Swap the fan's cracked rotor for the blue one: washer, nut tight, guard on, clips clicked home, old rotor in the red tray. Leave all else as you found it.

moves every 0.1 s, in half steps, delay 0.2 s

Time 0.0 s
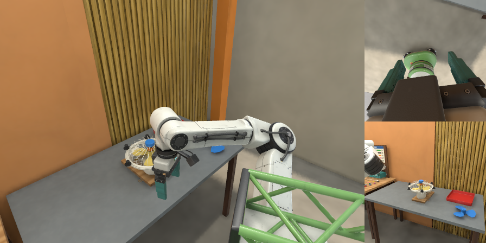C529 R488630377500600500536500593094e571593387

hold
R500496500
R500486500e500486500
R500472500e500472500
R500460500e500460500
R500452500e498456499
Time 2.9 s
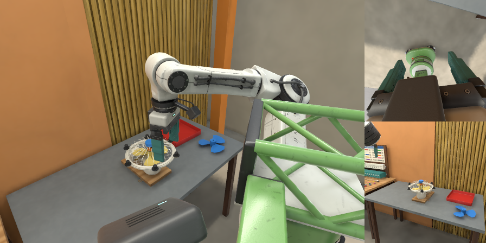C529 R488594377500600500536500593094e571557387

R515496510
R519496515498502504500
R523496520500502504500
R530494524500502504500
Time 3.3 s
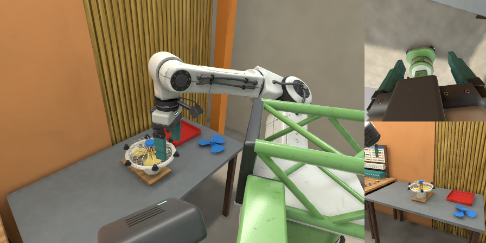C529 R490593379499600500536501593094e574559386

R537492525500502504500
R535494528501502507500
R509494530507506516500e533516491
R475490532516510525500e525504488
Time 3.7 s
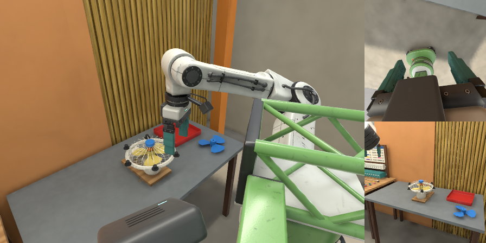C529 R497592384495600499537503593094e582563385

R458482534522512530500e518496487
R456476535524510531500e517498489
R455468537526508535500e521498487
R453460536527506538500e522498485
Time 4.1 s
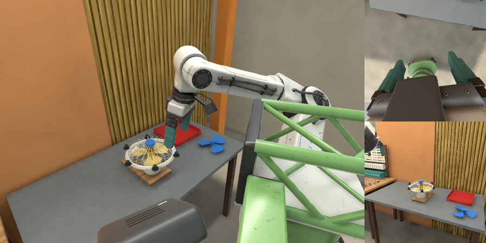C529 R492590391477597512543499590094e586564382

R452450533531504540500e523496483
R451442528532500541500e526496482
R453432520533494543500e527498480
R456424510533490543500e527500480
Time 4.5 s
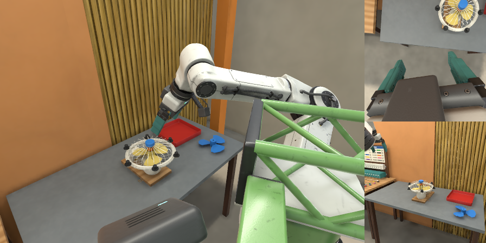C529 R482580398453582532548493588094e591562379

R457416495536486543500e525498480
R460412478539482542500e526498478
R460414457541476538500e523496479
R454424434538468535500e516494484
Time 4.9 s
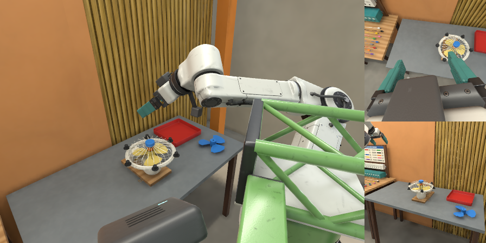C529 R472564399429554545544485589094e596561375

R451438414536458529500e510492485
R454456422540452519500e505500496
R458472443546450512500e497512510
R463482459549450511500e492520518
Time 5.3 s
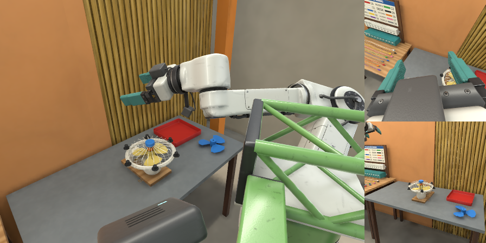C529 R463549384409524534526468591094e598560371

R469486460552450513500e491524520
R478490458555450516500e492522518
R487494457556452522500e491520516
R496496454557454525500e491518516
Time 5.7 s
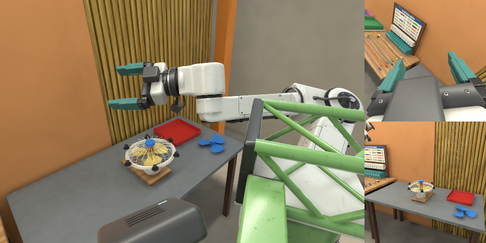C529 R456545375400508505499436577094e597563375

R504504452558456527500e490522518
R514506450556456531500e491520516
R523514451556458535500e491522516
R530520450554458539500e490520515
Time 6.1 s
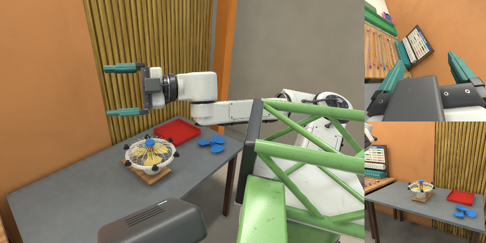C529 R455545365404494472493409542094e595568378

R538524452549460543500e490520515
R547530455547460544500e491518513
R555534457545460547500e491516513
R557538458545462550500e488516514
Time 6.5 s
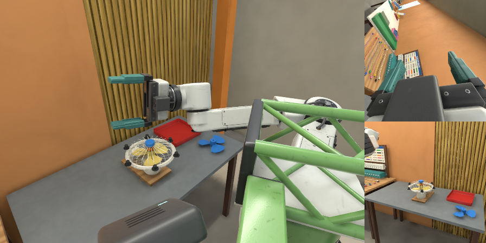C529 R462550355420485442515401505094e593572381

R551538448561464552500e480508516
R540542440576468553500e472500519
R533550440582468554500e467494518
R531560453580466553500e470494518
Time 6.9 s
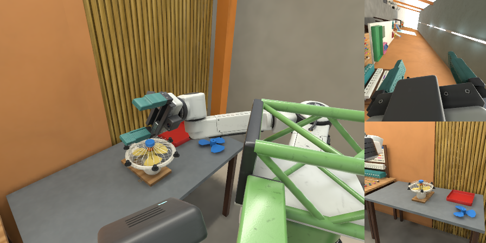C529 R474558345445489417552418476094e589574385

R528568470578464550500e468494517
R524574486575464546500e469494515
R521578500571462541500e470492513
R518576512568460538500e470494513
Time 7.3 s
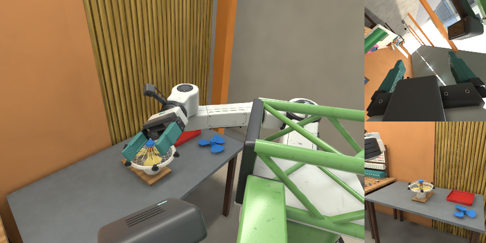C529 R480572336465523409584465458094e583574388

R516574525564460533500e471494511
R512570536560460528500e472492510
R508564543557460525500
R504558550555462521500
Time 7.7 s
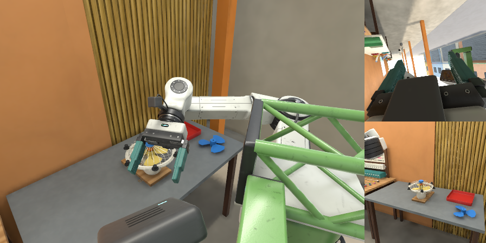C529 R484588340479558421597507479094e577573390

R504552555550464516500
R502546558546466512500e473496508
R498538561545468509500e475498509
R498530561542470507500e478496506
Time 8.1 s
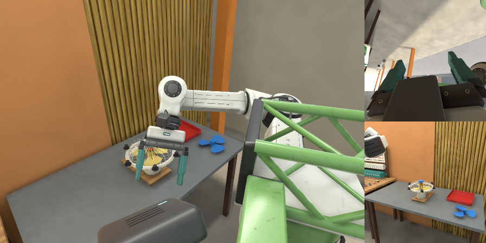C529 R485600351488582444596523512094e572572392

R499524559538472505500e479496505
R498520558535474503500e482496504
R497514555531478501500e482496504
R497510551528480499500e482496504
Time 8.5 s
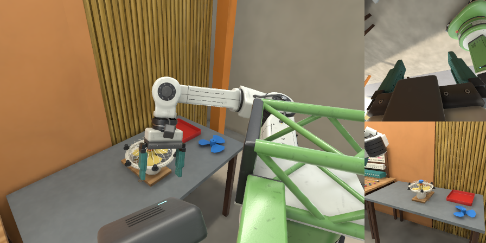C529 R484607364493594468590520540094e568572394

R498506545524484497500e485496503
R498504540523486496500e487496502
R499502536520486497500e490496501
R499500531517488498500e492498502
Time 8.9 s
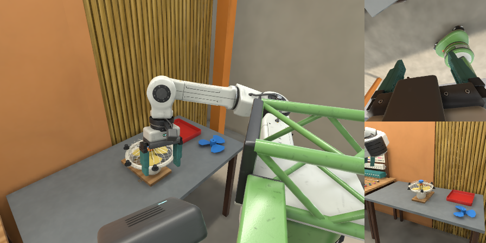C529 R484609374497599486583510555094e564571394

R499500527513492498500e492500502
R498500520510494499500e495500502
R499500513507496499500e496498500
R501498507505498498500e500498500
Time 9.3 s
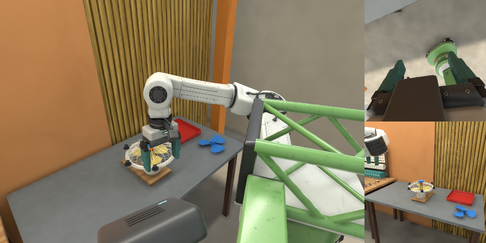C529 R483609381500600497579502562094e563571395

hold
hold
hold
R500500500 E504503
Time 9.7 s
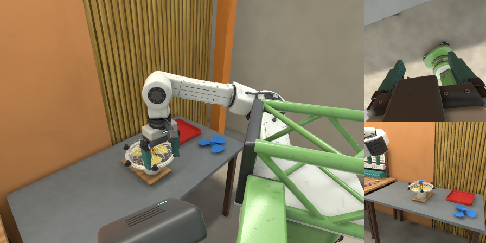C529 R483609382500600500578500563094e562571395

E523518
E554543
E586568
E608585
E614590
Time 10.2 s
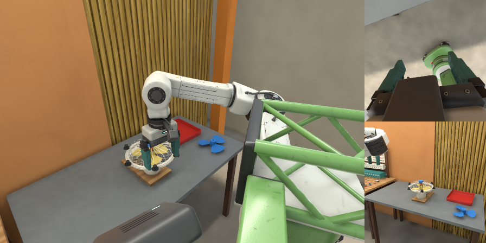C529 R483609382500600500578500563094e562571395

E601580
E572557
hold
hold
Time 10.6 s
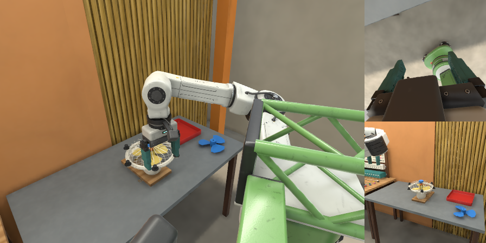C529 R483609382500600500578500563094e562571395

hold
hold
hold
hold
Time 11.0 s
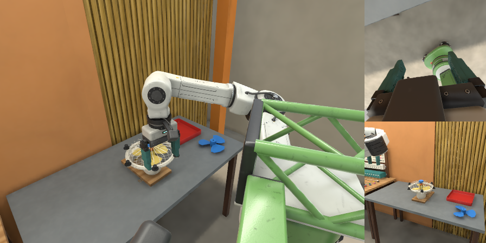C529 R483609382500600500578500563094e562571395

hold
B501498499
B504494496
B509487492
B513479489
B517473485
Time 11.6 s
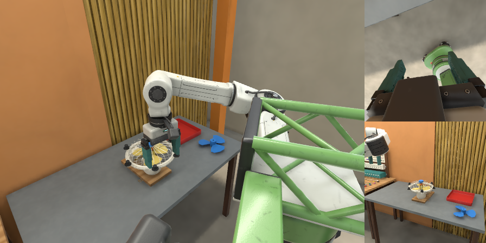C529 R484609387500600500578500562094e563571399

B520467481
B524461478
B527456475
B530452473
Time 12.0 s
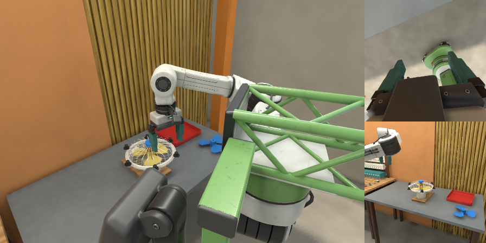C529 R487609412500600500582500557094e567571419

B532448471
B533445469
B534443467
B535442467
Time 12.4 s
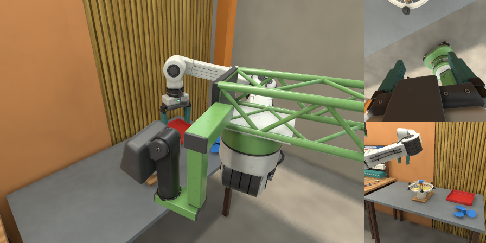C529 R496609450500600500587500550094e576571450

B536441467
B535442468
B534444469
B532447470
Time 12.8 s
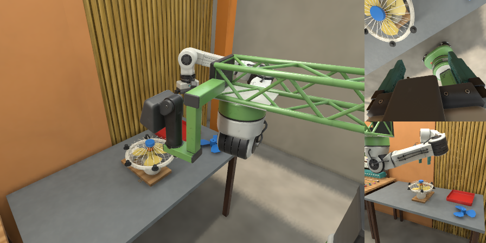C529 R509609493500600500591500541094e589571484

B530450471
B528454473
B526459477
B523464480
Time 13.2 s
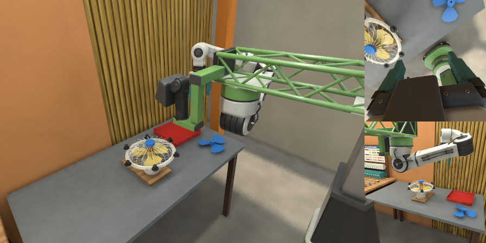C529 R525609528500600500595500532094e603571512

B519470483
B514476486
B510483490
B506491495
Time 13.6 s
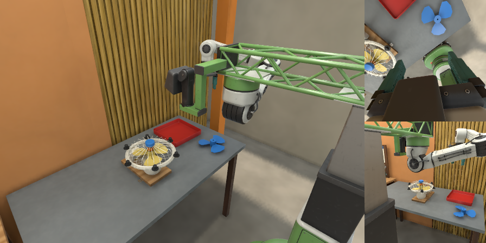C529 R536609549500600500596500527094e613571528

hold
hold
hold
hold
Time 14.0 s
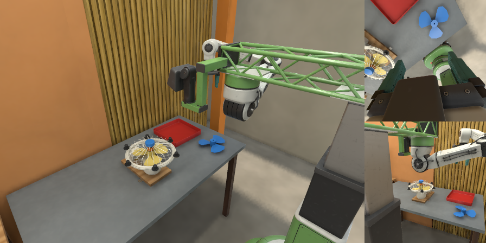C529 R538609552500600500597500526094e615571531

R480516480500490500500e493482499
R459536459500480500460e483482506
R443550441500472500460e469500523
R439556434500470500460e459518535
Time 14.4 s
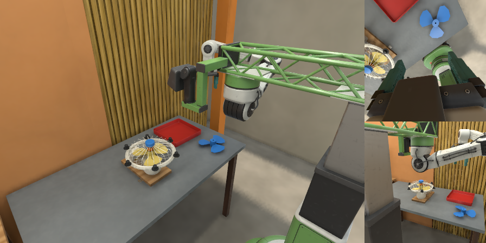C529 R534613548500600500594500533094e613568531

R436558428500468500500e448522541
R439558425499466501460e441522540
R441558424499466501460
R442558422499468501464
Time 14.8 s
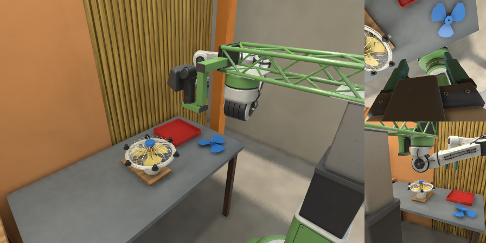C529 R520625533501600500584499554069e602572539

R445560422500468500500
R448560419500466500500
R449558418499466501500
R452558418499468501500
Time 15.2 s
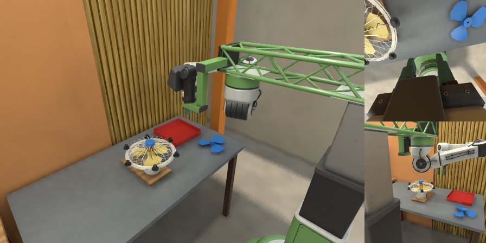C529 R508638516501600500568499573036e584577548

R455560415500468500500
R458562415500466500500
R459562417499466501500
R463562418499468501500
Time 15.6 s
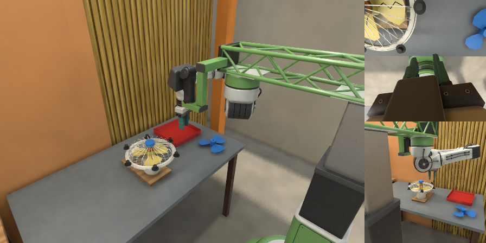C529 R499651498501600500548499588033e560584552

R467562425500470500500
R475558438500474500500
R486536463499484501500
R494512486
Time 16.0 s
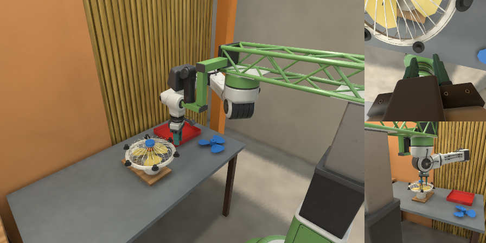C529 R492665483501600500528500596033e537593550

hold
hold
hold
hold
R499518504
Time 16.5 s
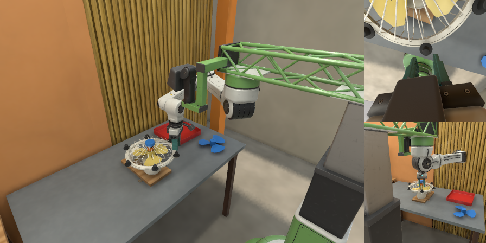C529 R491666481500600500525500597033e535594549

R497534506
R497540503
R499540499
R500540500
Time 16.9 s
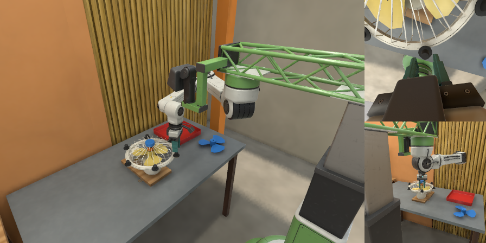C529 R490672482500600500525500597033e535598549

R500536500
R500522500
hold
hold
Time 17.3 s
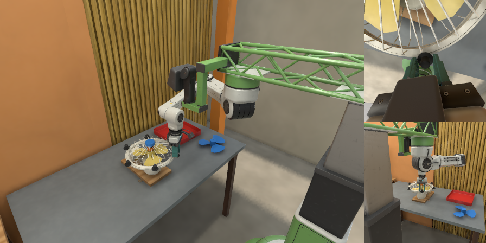C529 R490679482500600500526500597033e535602549

R500498500501500501467
hold
hold
hold
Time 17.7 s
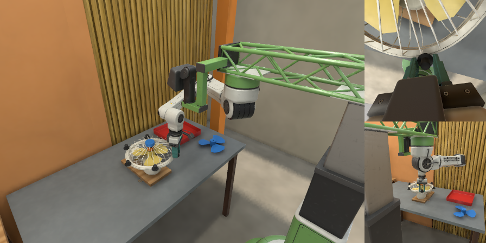C529 R490679482500600500526500597033e534602549

R501500499
hold
hold
hold
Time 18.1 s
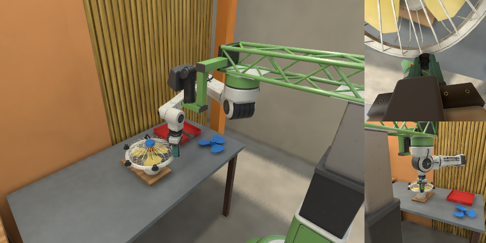C529 R490679482499600500526500597018e534602549

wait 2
R501480499
R501458501
R506430511500510500500
R513434524499522499500
R527476547499532499500
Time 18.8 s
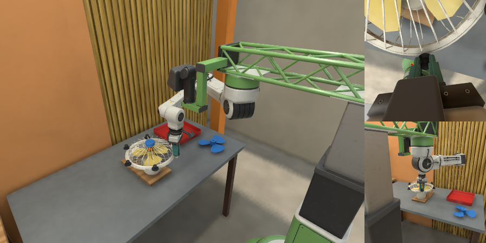C529 R491673482499600500526500597018e536596550

R537524565500534500500e592516516
R541556569500536500500
R538568564500536500500
R537574559501536499500
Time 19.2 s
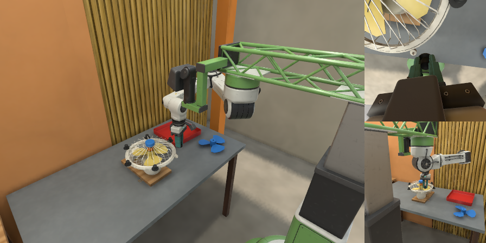C529 R497672493500600500547500588018e554597553

R537576559503536500500
R538576558501536501500
R538576558500536500500
R538576555500536500500e569542484
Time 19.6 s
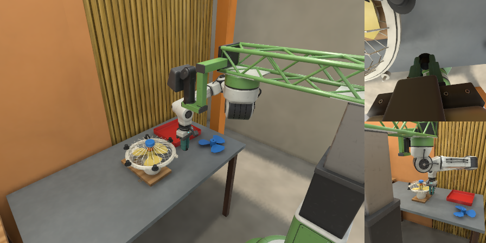C529 R505687505500600500569500572018e570606552

R535576552500534500500e562548480
R533572547500532500500
R527568538500528500500
R518556524501520499500
